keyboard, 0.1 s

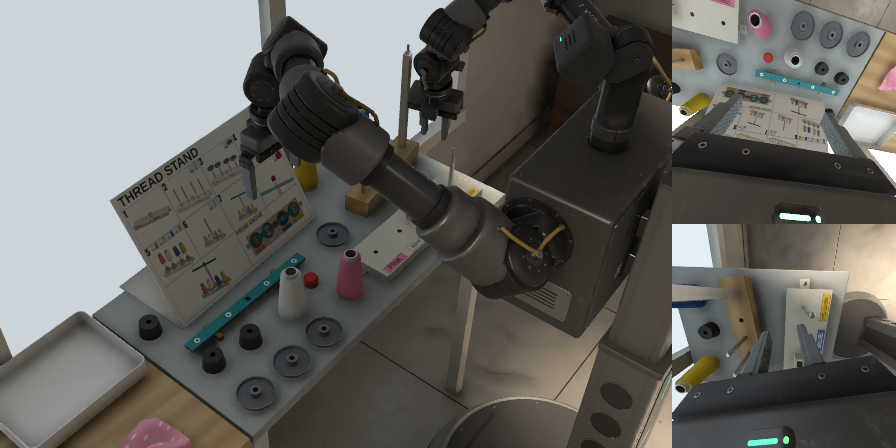R 218 1132 1535, 7 98 16, 91 0 -42, 36. L -115 989 1205, 0 100 0, -63 0 -78, 110. Camera 1309, 0 68 74, 100 0 0

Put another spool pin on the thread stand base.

R> a21 w4
